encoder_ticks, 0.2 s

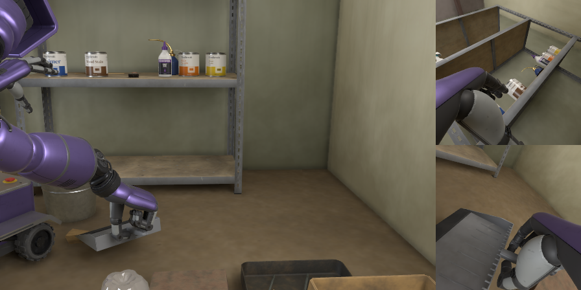R joints -34 33 14 128 -1 -38 59, 370 -590 123, 5 8 -100, 90 -44 1, 3, tips 29 61 195, 31 102 196, 11 79 109, -18 75 98, -39 73 89. L joints 1 0 -43 143 -69 -35 23, 636 93 561, 86 13 -50, -51 27 -81, 168, tips 26 19 216, 37 -183 218, 7 -183 219, -22 -184 213, -49 -181 180. Torso joints 20. Camera -683 -1417 774, 87 42 -24, 44 -90 1
1661,2424,2204,3509,2036,1614,2716,3,29,61,195,31,102,196,11,79,109,-18,75,98,-39,73,89,2064,2049,1562,3670,1263,1649,2308,168,26,19,216,37,-183,218,7,-183,219,-22,-184,213,-49,-181,180,20

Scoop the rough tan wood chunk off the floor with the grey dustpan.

1642,2387,2184,3538,1962,1560,2787,0,33,81,186,35,83,187,11,79,109,-18,76,97,-38,73,89,2064,2050,1562,3671,1264,1649,2308,168,26,18,216,37,-182,218,7,-183,219,-22,-184,213,-49,-181,180,20
